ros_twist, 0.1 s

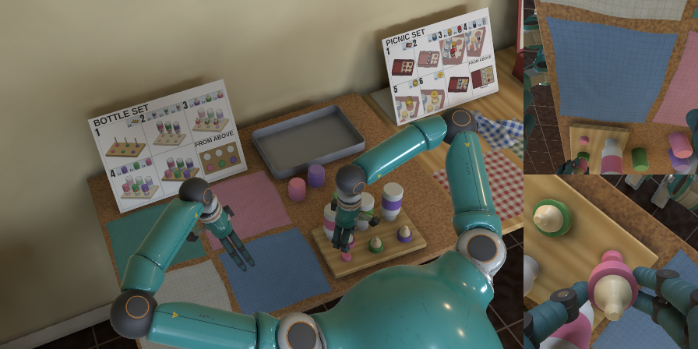R 367 -71 107, 0 -1 -100, -58 82 -1, 33, tips 0 -25 145, 12 26 147, -12 24 146. L 434 218 193, -1 -31 -95, 100 -1 0, 126, tips 0 75 145, 12 -74 147, -12 -74 147. Base. Camera -443 486 1405, 63 -26 -73, -43 -90 -6

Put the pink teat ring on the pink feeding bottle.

right_twist: {linear: {x: 0.000, y: 0.000, z: -0.018}, angular: {x: 0.00, y: 0.00, z: 0.00}}
right_gripper: {position: 0.018}
right_thumb: {thumb_x: 0.000, thumb_y: 0.000, thumb_z: 0.000}
right_index: {index_x: 0.000, index_y: 0.000, index_z: 0.000}
right_middle: {middle_x: 0.000, middle_y: 0.000, middle_z: 0.000}
left_twist: {linear: {x: 0.000, y: 0.000, z: 0.000}, angular: {x: 0.00, y: 0.00, z: 0.00}}
left_gripper: {position: 0.126}
left_thumb: {thumb_x: 0.000, thumb_y: 0.000, thumb_z: 0.000}
left_index: {index_x: 0.000, index_y: 0.000, index_z: 0.000}
left_middle: {middle_x: 0.000, middle_y: 0.000, middle_z: 0.000}
cmd_vel: {linear: {x: 0.000, y: 0.000}, angular: {z: 0.00}}
